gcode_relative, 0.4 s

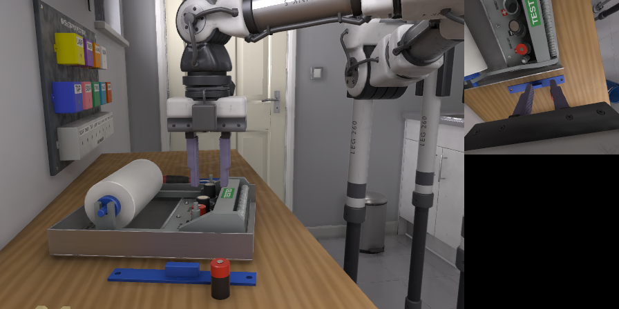R 635 52 137, -1 -1 -100, -85 52 0, 33. Base. Camera 861 565 278, -45 -87 -19, -89 46 -1

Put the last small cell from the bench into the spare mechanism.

G91 G1 X22.3 Y73.1 Z-23.5 A0.0 B-0.3 C0.0 S33.2
